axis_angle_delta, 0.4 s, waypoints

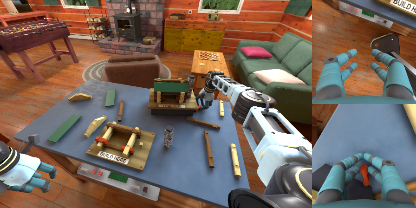R 562 -541 18, 8 1 -100, -99 -14 -8, 0, tips 19 -8 131, 19 6 130, -19 16 131, -19 -17 131. L 381 243 140, 0 0 -100, -37 -93 0, 31, tips 18 24 131, 19 -23 131, -19 -24 131, -19 24 131. Base. Head -23 42. Camera 131 -33 572, 68 -29 -67, -39 -92 0

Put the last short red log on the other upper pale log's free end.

right position: -1.1 -1.1 0.6; thumb: 0.0 0.2 -0.1; index: 0.0 -0.3 -0.1; middle: 0.0 -0.4 -0.1; ring: 0.0 0.4 -0.1
left position: 0.0 0.0 0.0; rotation: 0.82 -0.58 -0.03 0.4; gripper: 3.2; thumb: 0.0 0.0 0.0; index: 0.0 0.0 0.0; middle: 0.0 0.0 0.0; ring: 0.0 0.1 0.0
base: 0.0 0.0 0.0
